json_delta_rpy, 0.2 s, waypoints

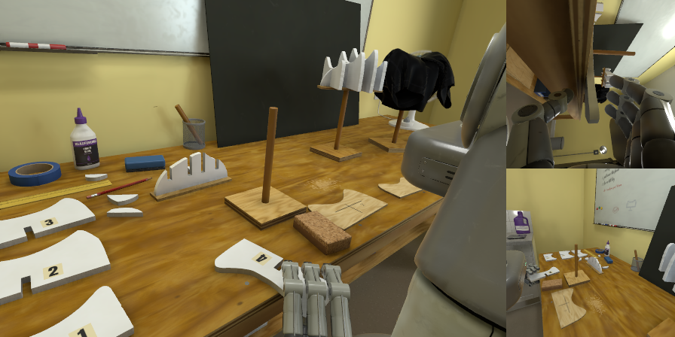R 172 339 7, 75 -65 12, -9 7 99, 59, tips 0 -42 176, 30 40 178, 0 40 178, -30 40 178. Camera -52 648 359, 71 -59 -37, -62 -78 6

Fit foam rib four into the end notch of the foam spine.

{"arm": {"position": {"x": 0.1, "y": 0.1, "z": 0.2}, "rotation": {"roll": 0.2, "pitch": 0.5, "yaw": 0.1}, "grip": 0.35, "thumb": {"thumb_x": 0.0, "thumb_y": 4.0, "thumb_z": 0.0}, "index": {"index_x": 0.0, "index_y": -4.0, "index_z": 0.0}, "middle": {"middle_x": 0.0, "middle_y": -4.0, "middle_z": 0.0}, "ring": {"ring_x": 0.0, "ring_y": -4.0, "ring_z": 0.0}}}
